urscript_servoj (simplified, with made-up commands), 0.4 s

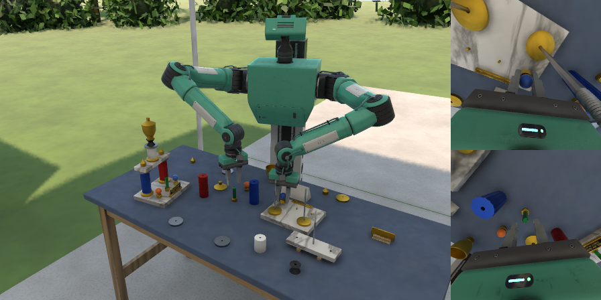R joints 108 23 -125 100 -77 60 23, 572 -97 95, 0 0 -100, 71 -70 0, 34. L joints 94 28 -115 98 91 -67 65, 575 110 46, -1 0 -100, -6 -100 0, 24. Torso joints 541. Base. Camera 1886 343 869, -86 -31 -42, -33 95 -3
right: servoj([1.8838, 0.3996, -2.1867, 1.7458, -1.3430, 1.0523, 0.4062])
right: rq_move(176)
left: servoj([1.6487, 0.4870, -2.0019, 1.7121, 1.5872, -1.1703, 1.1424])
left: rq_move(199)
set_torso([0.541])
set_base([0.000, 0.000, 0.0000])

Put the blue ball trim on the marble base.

right: servoj([1.8834, 0.3994, -2.1866, 1.7447, -1.3425, 1.0526, 0.4054])
left: servoj([1.6417, 0.4866, -2.0013, 1.7092, 1.5818, -1.1685, 1.1423])
left: rq_move(255)
set_base([0.000, 0.000, -0.0004])
